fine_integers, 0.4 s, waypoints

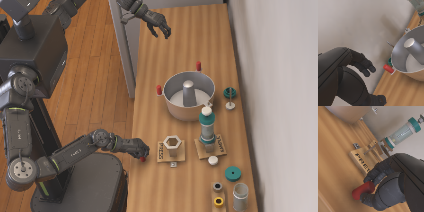R 478 -216 852, 29 0 -96, 87 41 26, 14, tips 13 26 104, 20 53 105, 6 52 105, -8 34 50, -18 33 45. L 497 248 1063, 29 3 -96, -90 35 -26, 42, tips 12 -12 104, 20 -66 105, 5 -67 105, -9 -34 55, -18 -33 50. Camera 871 -1217 2223, -20 66 -72, 98 18 -10
47795,-21641,85193,15710,24230,2287,1433,1264,2594,10396,1974,5347,10519,550,5226,10498,-825,3385,5001,-1801,3342,4502,49688,24771,106314,-16476,23595,-2121,4205,1240,-1199,10429,1988,-6640,10502,512,-6687,10458,-855,-3407,5520,-1805,-3274,4987

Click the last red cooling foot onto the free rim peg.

47770,-21712,85135,15708,24230,2287,25,1374,3487,10197,1950,4858,10415,539,4807,10365,-825,3485,4800,-1792,3444,4364,49691,24763,106314,-16475,23594,-2121,4222,1224,-1236,10421,2034,-6605,10500,490,-6635,10447,-856,-3405,5528,-1782,-3285,4988
